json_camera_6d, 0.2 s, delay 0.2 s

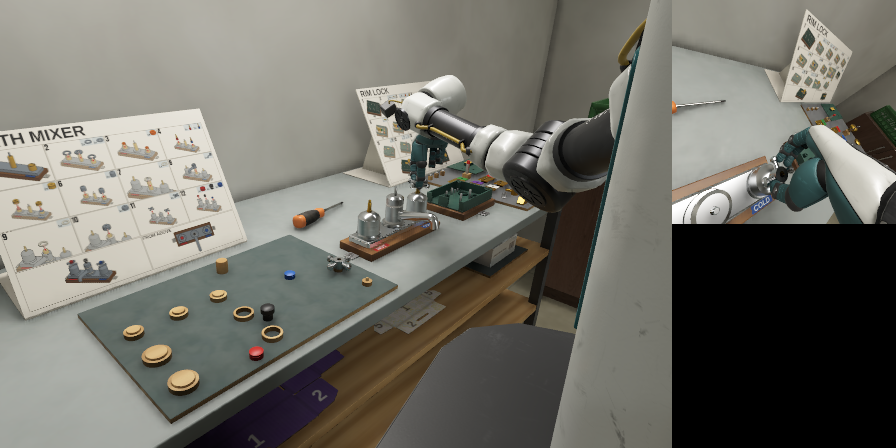R 188 -100 1050, -4 92 38, 7 -38 92, 26, tips 15 26 124, 23 66 126, 7 67 125, -10 42 56, -22 42 51. Base. Camera 434, 2 -92 -39
{"arm": {"position": [0.188, -0.100, 1.050], "rotation": [-0.997, -0.060, 0.048, 0.067, -0.381, 0.922], "gripper": 0.026, "thumb": [0.015, 0.026, 0.124], "index": [0.023, 0.066, 0.126], "middle": [0.007, 0.067, 0.125], "ring": [-0.010, 0.042, 0.056], "little": [-0.022, 0.042, 0.051]}, "base": [0.000, 0.000, 0.000]}

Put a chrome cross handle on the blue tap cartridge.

{"arm": {"position": [0.188, -0.091, 1.054], "rotation": [-0.997, -0.059, 0.048, 0.067, -0.382, 0.922], "gripper": 0.011, "thumb": [0.016, 0.031, 0.123], "index": [0.023, 0.064, 0.125], "middle": [0.007, 0.065, 0.125], "ring": [-0.010, 0.043, 0.056], "little": [-0.022, 0.042, 0.050]}, "base": [0.000, 0.000, 0.000]}
